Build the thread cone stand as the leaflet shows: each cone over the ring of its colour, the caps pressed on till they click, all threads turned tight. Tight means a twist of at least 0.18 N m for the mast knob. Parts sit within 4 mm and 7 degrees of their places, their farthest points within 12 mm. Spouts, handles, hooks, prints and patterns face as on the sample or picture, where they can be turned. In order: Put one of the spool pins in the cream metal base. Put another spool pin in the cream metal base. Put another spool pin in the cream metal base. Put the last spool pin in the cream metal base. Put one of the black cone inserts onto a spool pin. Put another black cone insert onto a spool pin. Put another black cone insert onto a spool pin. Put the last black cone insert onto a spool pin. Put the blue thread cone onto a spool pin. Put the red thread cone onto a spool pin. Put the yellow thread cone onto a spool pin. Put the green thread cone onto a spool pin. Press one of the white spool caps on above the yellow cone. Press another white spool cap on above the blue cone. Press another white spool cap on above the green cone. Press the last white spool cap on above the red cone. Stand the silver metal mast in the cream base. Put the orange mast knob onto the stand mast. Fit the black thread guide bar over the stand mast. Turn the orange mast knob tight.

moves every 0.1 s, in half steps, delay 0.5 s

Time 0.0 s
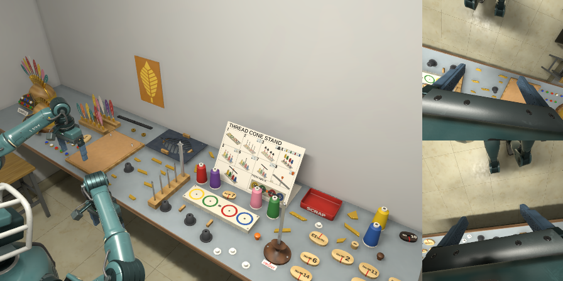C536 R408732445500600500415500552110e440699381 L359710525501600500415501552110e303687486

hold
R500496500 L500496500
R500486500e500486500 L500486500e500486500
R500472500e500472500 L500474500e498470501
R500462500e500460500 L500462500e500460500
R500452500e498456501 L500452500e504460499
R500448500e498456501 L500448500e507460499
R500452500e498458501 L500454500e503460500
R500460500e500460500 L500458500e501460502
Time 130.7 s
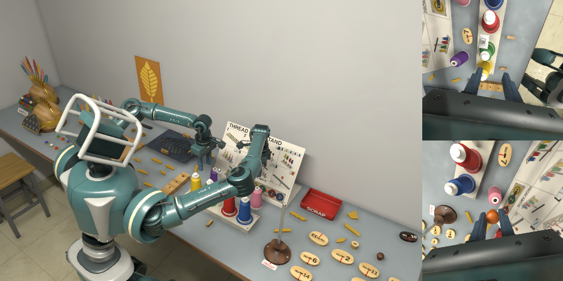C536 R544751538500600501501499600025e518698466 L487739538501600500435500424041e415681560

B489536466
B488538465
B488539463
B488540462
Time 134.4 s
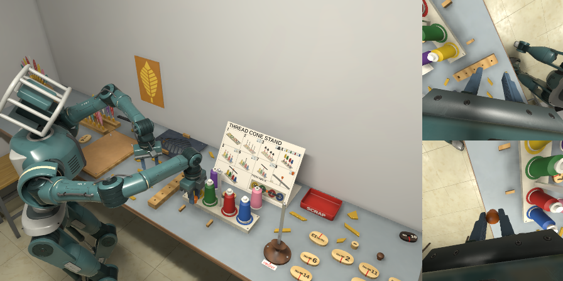C536 R478751501501600500559499581025e416698458 L432739534501600499403501477041e386681594

hold
hold
hold
hold
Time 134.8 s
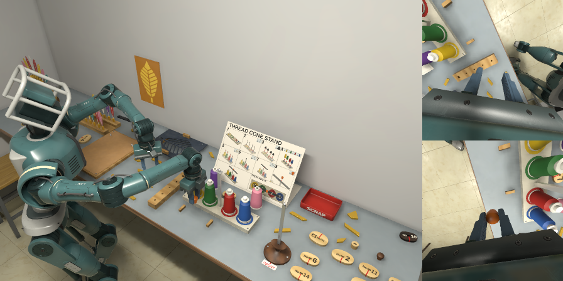C536 R478751501501600500559499581025e416698458 L432739534501600499403501477041e386681594

hold
hold
L499502504
L494506524
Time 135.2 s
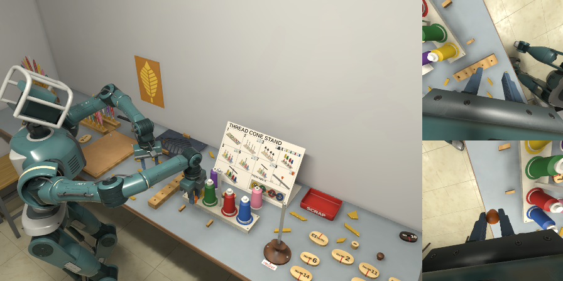C536 R478751501501600500559499581025e416698458 L432739534501600499403501477041e386681594

L487512551
L477520583
L469526605500496500500
L466530617500492500500
L465530621500488500500e459496604
L466530622501486501500e450500602
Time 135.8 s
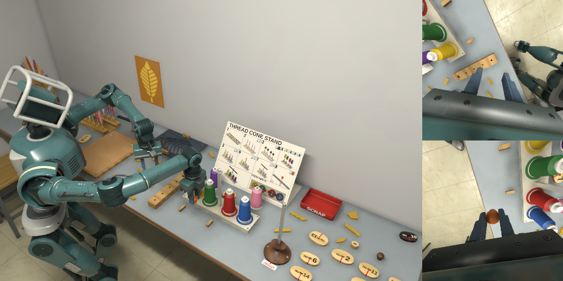C536 R478751501501600500559499581025e416698458 L431740537501600500403501477041e386680599

L465530621501486501500e446508597
L465532621500486500500e441514593
L465532621500486500500e434518589
L465532621501484501500e430522582
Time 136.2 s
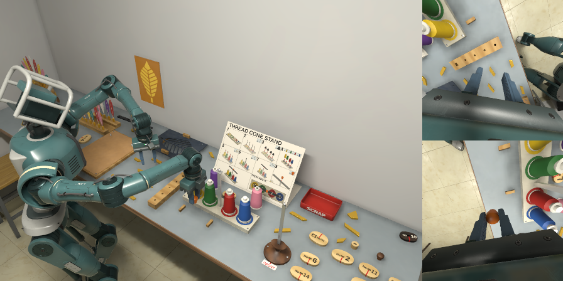C536 R478751501501600500559499581025e416698458 L424746560501600499404501473041e379679623

L465532621501484501500e425528575
L465530621501484501500e420530570
L463530620501484501500e418536563
L465532618500484500500e418554560
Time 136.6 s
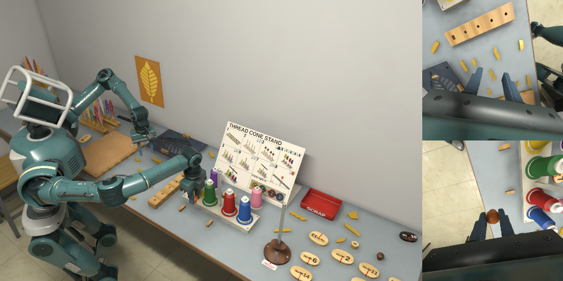C536 R478751501501600500559499581025e416698458 L416753586501600499407501463041e366682644

L465532618500484500500e416560553
L465534621501482501500e416564544
L463532620501482501500e419562533
L462532621503484500500e424548522
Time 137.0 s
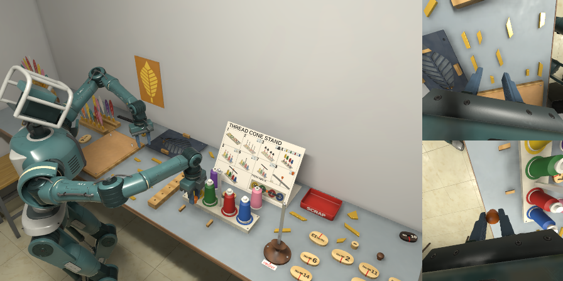C536 R478751501501600500559499581025e416698458 L409760612501600500412501452041e349689659

L462532621503484500500
L462532618500484500500
L462534618500482500500
L460534620501482501500
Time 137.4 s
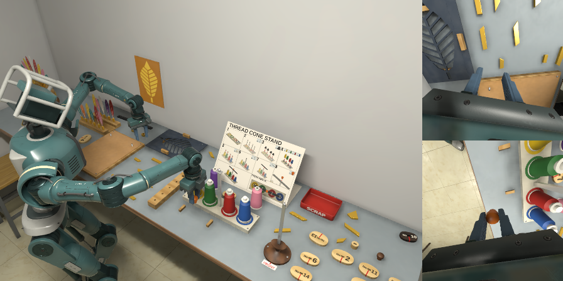C536 R478751501501600500559499581025e416698458 L400767638501600499419500441041e330702669

L460534620501484501500
L460532617501484499500
L460534617501484499500
L458534617501486501500
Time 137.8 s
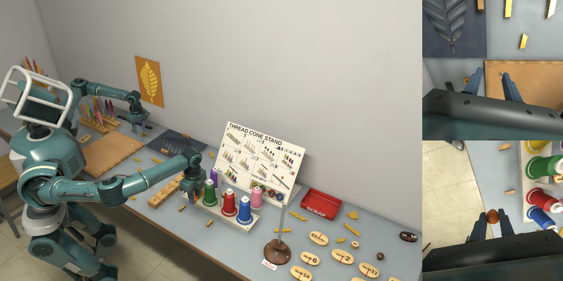C536 R478751501501600500559499581025e416698458 L392774664501600499427500432041e317710671

L458534617501486501500
L459534613501486499500
L461532604501488499500
L469524584501492501500
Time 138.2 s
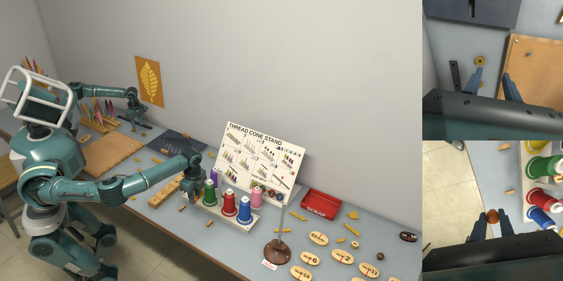C536 R478751501501600500559499581025e416698458 L383781689501600500436500423041e311714671

L480516558501494501500
L492508528
L499504510
L503500500501500499500
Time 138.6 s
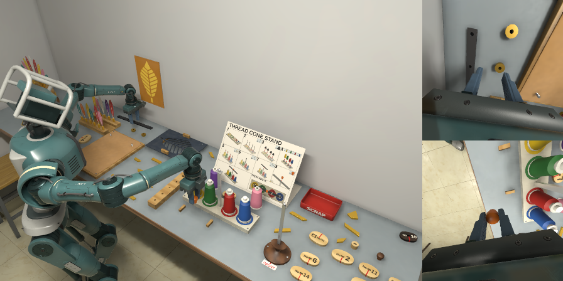C536 R478751501501600500559499581025e416698458 L373789714501600500445500417041e316715671

hold
L500500500
L500504500
L494520500
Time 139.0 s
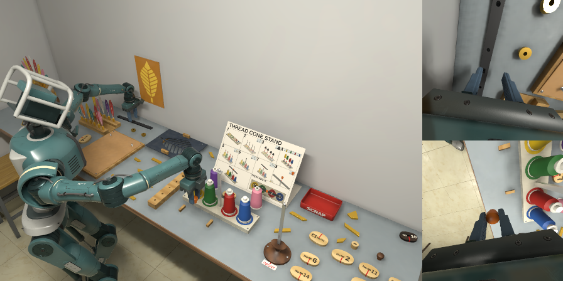C536 R478751501501600500559499581025e416698458 L369792724500600500448500415041e321716671

L489536500499502501500
L492544500
L497542500
L500524500
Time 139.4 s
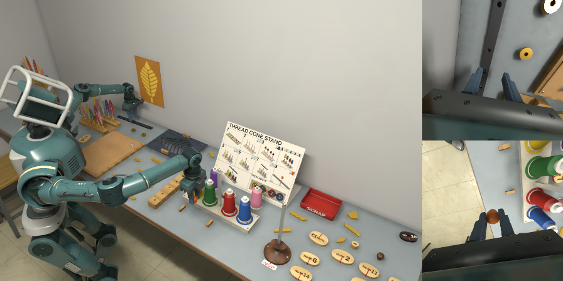C536 R478751501501600500559499581025e416698458 L369792725501600501448501415041e321716671

hold
L500510500500500500460
L499510499500500500460
hold
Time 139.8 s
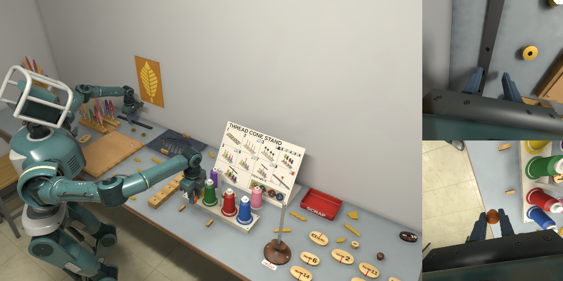C536 R478751501501600500559499581025e416698458 L368799725500600500447500415041e323718671

hold
hold
hold
hold
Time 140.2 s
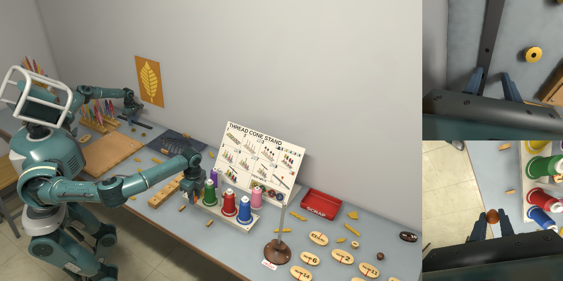C536 R478751501501600500559499581025e416698458 L368800725501600502447502415036e322718671

L500510500
hold
hold
L500502500
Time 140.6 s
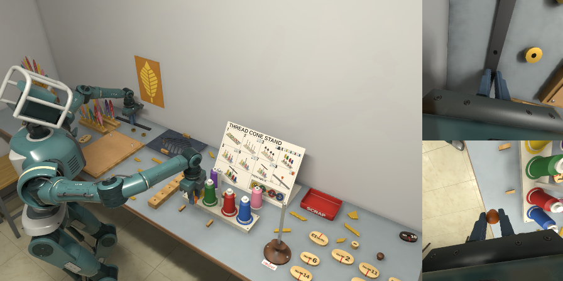C536 R478751501501600500559499581025e416698458 L368800724501600501447502415001e322718671

L499496501499500501540
L499486507499498501540
L499476510500498500540
L499476513500498500535
L498484517
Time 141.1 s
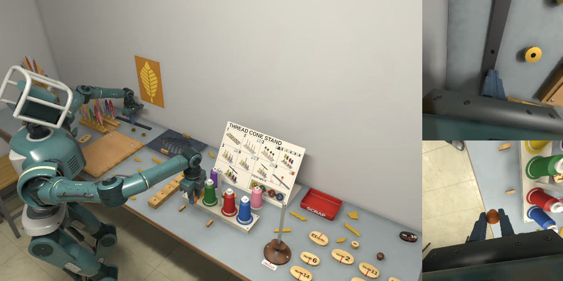C536 R478751501501600500559499581025e416698458 L368800724500600501447501415000e322718671

L500492511
hold
hold
L500500500
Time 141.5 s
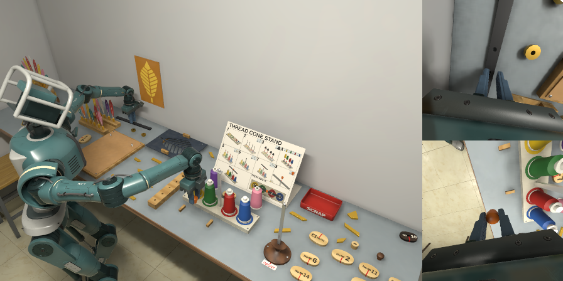C536 R478751501501600500559499581025e416698458 L367796726500600500448500414025e323718671

hold
L499500501
hold
hold
hold
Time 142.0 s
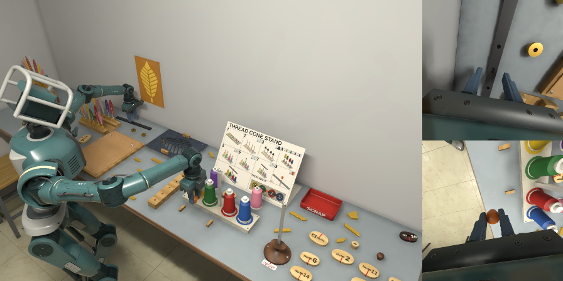C536 R478751501501600500559499581025e416698458 L367795728500600500448500414042e324718671

L500516500
L501530501
L501534501
L500528500
L500516500
hold
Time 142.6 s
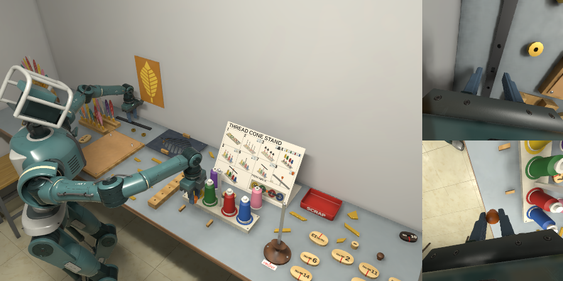C536 R478751501501600500559499581025e416698458 L367795728500600500448500414042e325718671

hold
L500502500499500499460
L500502500500500497460
L500502500500500500463
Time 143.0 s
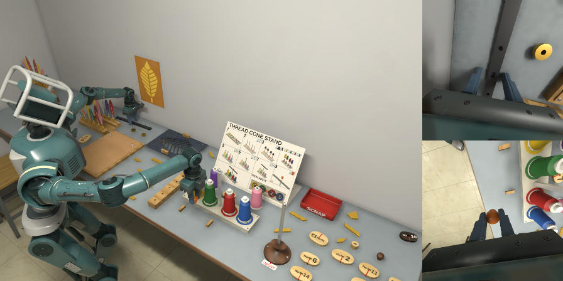C536 R478751501501600500559499581025e416698458 L367802728500600500448500414042e327721670

hold
hold
hold
hold
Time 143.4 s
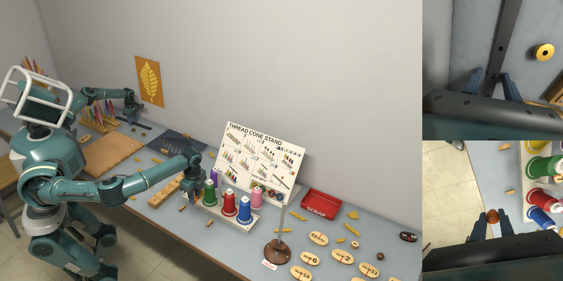C536 R478751501501600500559499581025e416698458 L367802728500600500448500414033e327721670

hold
L500482500
L500460497
L504444484500502500500
L508440472500504500500
L510444463
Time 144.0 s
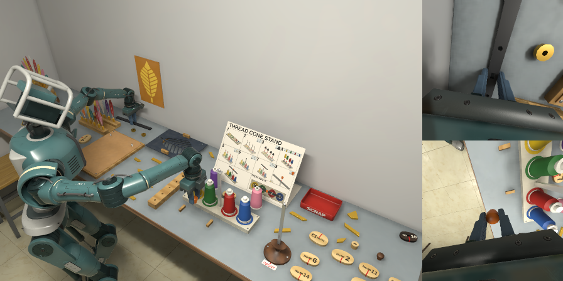C536 R478751501501600500559499581025e416698458 L367802728500600500448500414021e327721670

L509454464500502500500
L505472477500502500500
hold
hold
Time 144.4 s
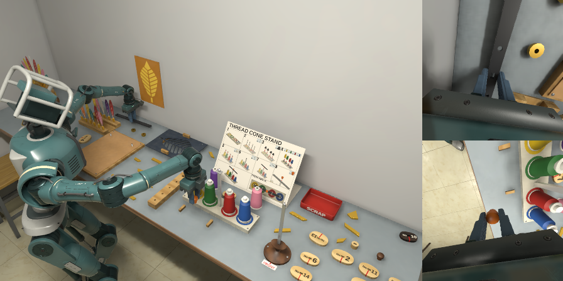C536 R478751501501600500559499581025e416698458 L368793726500600500447500415021e320716671

hold
hold
hold
L501500499
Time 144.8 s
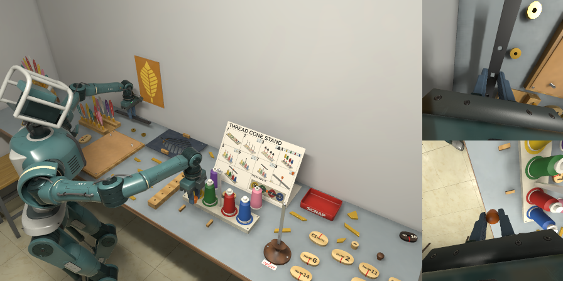C536 R478751501501600500559499581025e416698458 L369785720500600500446501416021e315715671

hold
L501500499
hold
hold
hold
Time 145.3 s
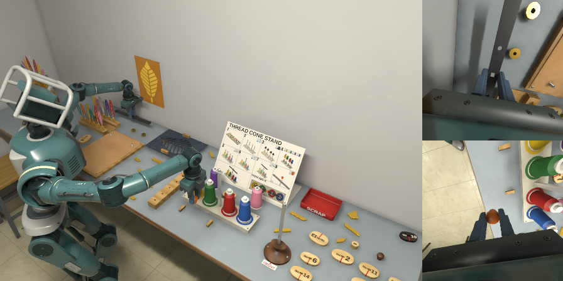C536 R478751501501600500559499581025e416698458 L370786720500600500446500416021e315715671

B503497500
B507492500
B512486500
B516480501
B521475501
B525471501
B527468500
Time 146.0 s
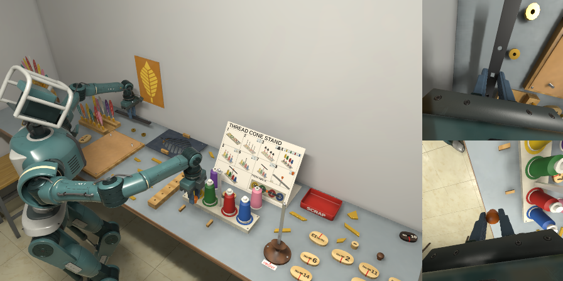C536 R479750501501600500559499581025e417698457 L370786719500600500446500416021e317715670

B529466500
B530464501
B531464501
B531464501
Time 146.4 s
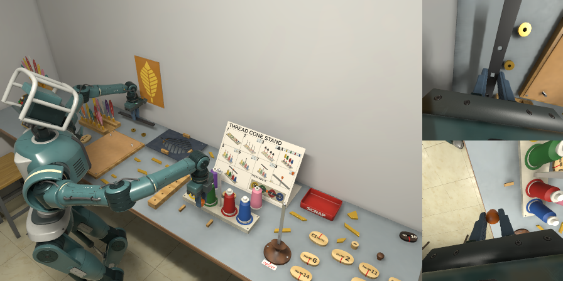C536 R488750494501600500559499581025e428698449 L380786712500600500446500416021e327715662

B529466501
B527468501
B524471500
B521475500
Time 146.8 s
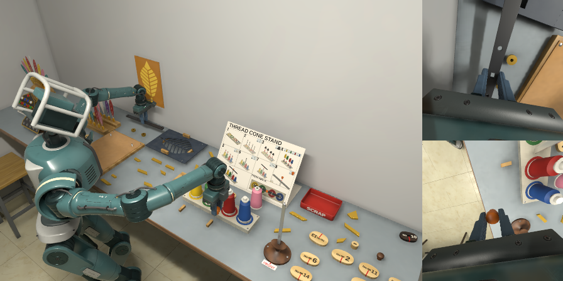C536 R504751483501600500558499581025e444698437 L395786701500600500446500416021e343715651

B517480501
B513486501
B507492500
B502497500
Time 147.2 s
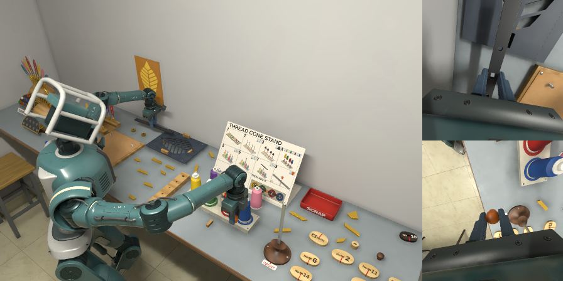C536 R520751472501600500558499581025e459698427 L410786690500600500446500416021e357715640

hold
hold
hold
hold
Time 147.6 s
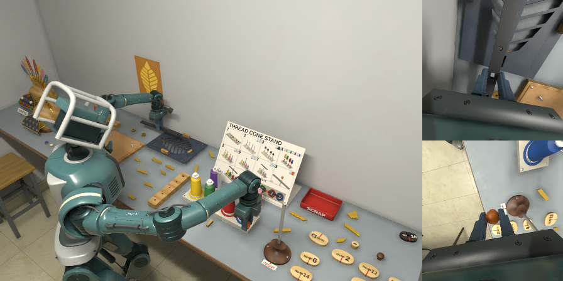C536 R529751466501600500558499581025e467698422 L419786684500600500447500415021e364715635

hold
L500498497
L504490476
L506482450
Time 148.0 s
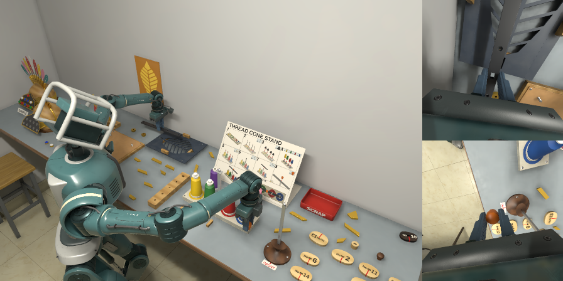C536 R528751466501600500558499581025e466698422 L418786684500600500447500415021e364715635

L509472419
L512466395
L515462384
L518462381
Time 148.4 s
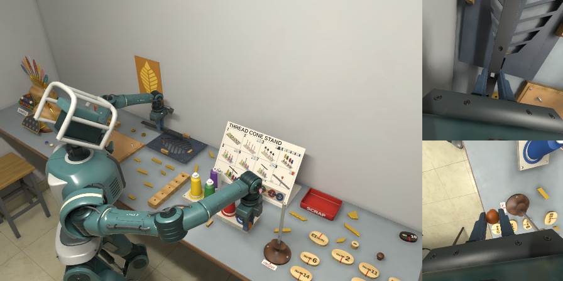C536 R529751466501600500558499581025e466698422 L419785683500600500447500415021e363715635

L521464378
L522466377
L525466377
L528466377
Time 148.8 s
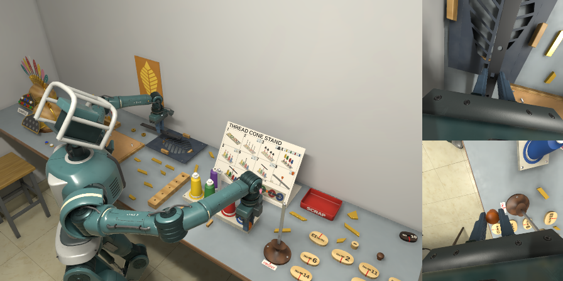C536 R529751466501600500558499581025e466698422 L421779664500600501447501415021e352717633

L532468378
L535470378
L536470379e572466503
L539468379e585454499
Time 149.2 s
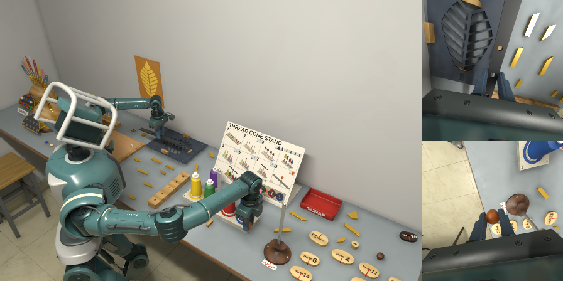C536 R529751466501600500558500581025e466698422 L426771639501600501447501415021e352716633

L543468383
L546470383
L550468385
L553468387500502500500
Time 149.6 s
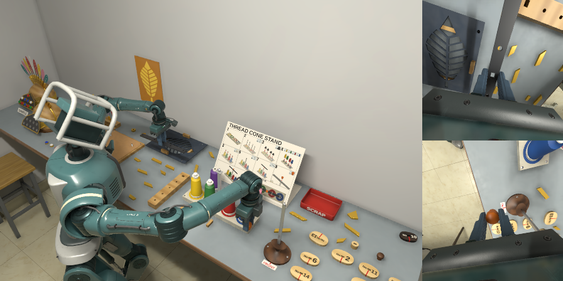C536 R529751466501600500558500581025e466698422 L433765613500600501447501415021e364712635

L559470390e614456449
L563470391499504499500e608458437
L570468396e599462429
L575468400499504499500e593468421
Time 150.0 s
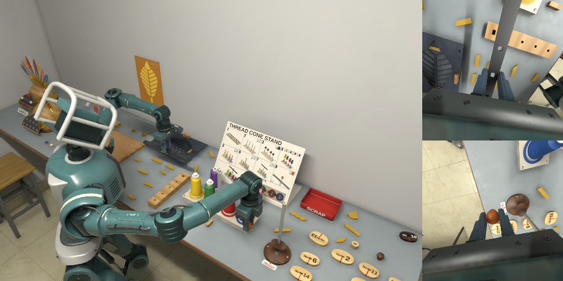C536 R529751466501600500558500581025e466698422 L442758588500600500447500415021e385702631

L579468404e588476415
L583468408500504500500e581482408
L589468414e572486403
L593468421499504499500e565492399
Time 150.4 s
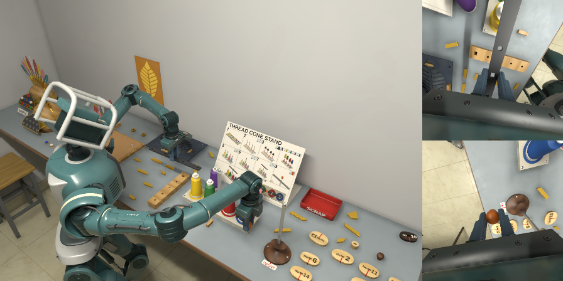C536 R529751466501600500558499581025e466698422 L455751564500600501445501417021e409693618

L598468431e556498396
L597472443
L580478461
L558484478
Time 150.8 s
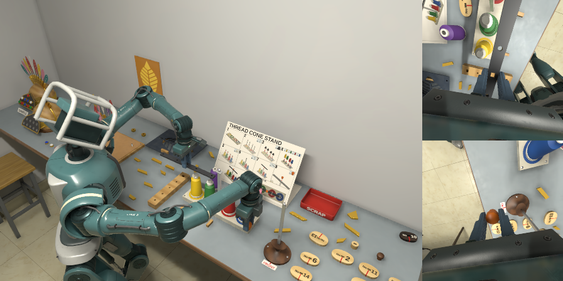C536 R529751466501600500558499581025e466698422 L473744544499600501443500418021e427688598

L531490491
L511496500
hold
hold
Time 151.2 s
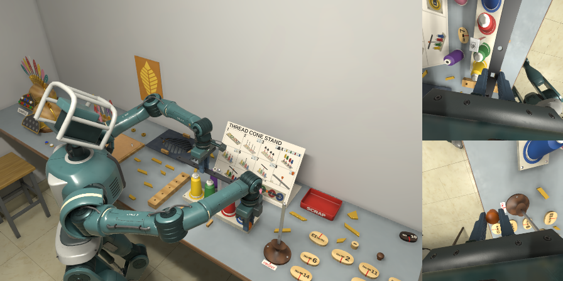C536 R529751466501600500558499581025e466698422 L493738530500600500442500419021e437689576

hold
hold
L500500503
hold
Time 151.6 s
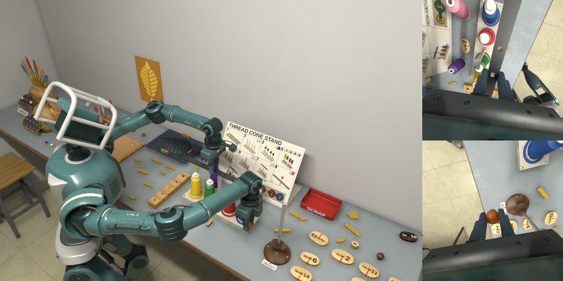C536 R529751466501600500558499581025e466698422 L499736527500600500442500419021e439689571

L499500501
hold
hold
L500498500
L506500508500502500500
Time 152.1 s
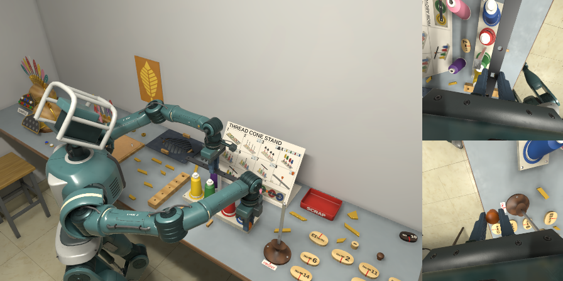C536 R529751466501600500558499581025e466698422 L498736528500600500442500419021e438689572

L517506522503502500500
L525510535
L526510536504500499500
L520508528
L510508513
L503510503
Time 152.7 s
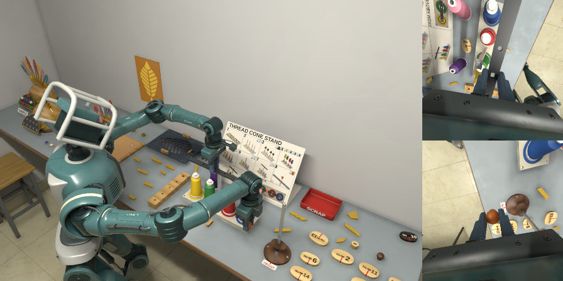C536 R529751466501600500558499581025e466698422 L500736530500600501441501419021e439690572

L500514500
L499516499
L499516499
L500516500
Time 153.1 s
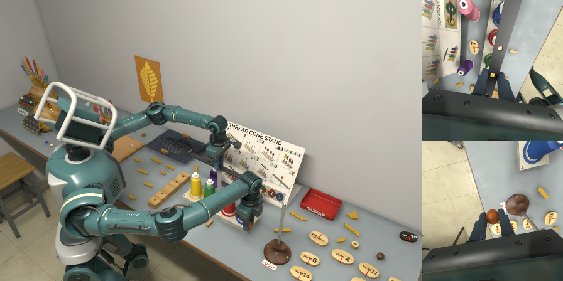C536 R529751466501600500558499581025e466698422 L504738536501600503441503419021e439692572

L500516500
L500520500
hold
hold
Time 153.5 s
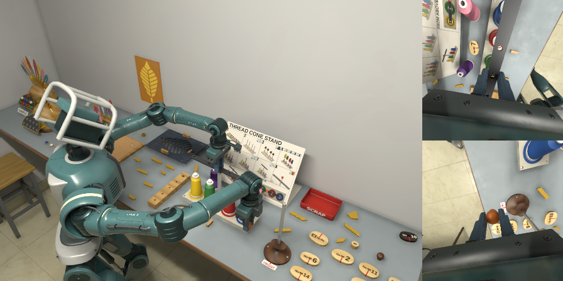C536 R529751466501600500558499581025e466698422 L504742536501600503441503419021e440693573

L500508500
L500496500
L500492500
hold
L501500499
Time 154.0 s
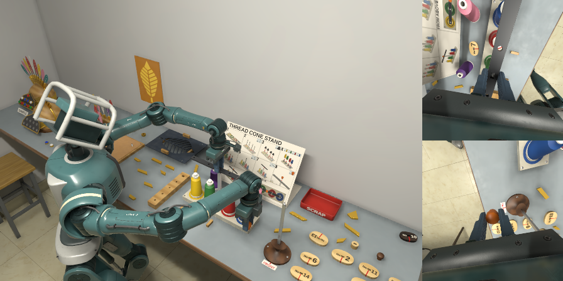C536 R528750466501600500558499581025e467698422 L504742536502600502441503419021e439693573

L501508499
L500514500
L500516500
hold
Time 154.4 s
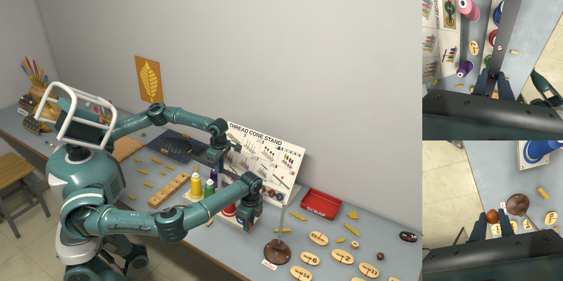C536 R529751466501600500558500581025e467698422 L504741536501600503441503419021e439693572

hold
hold
L499502501500500500510
L499502501500500500511
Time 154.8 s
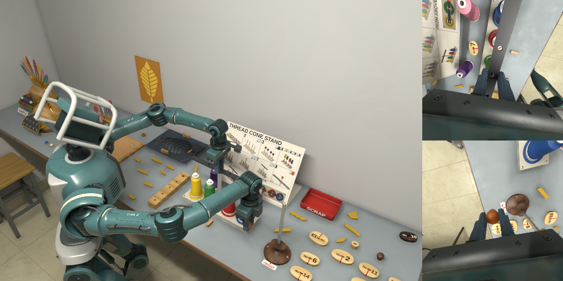C536 R529751466501600500558499581025e466698422 L504743536501600503441503419021e440694573

L500500500
hold
hold
R499498504500498500500 L500496500500500500504
R490492524500488500500 L500480500
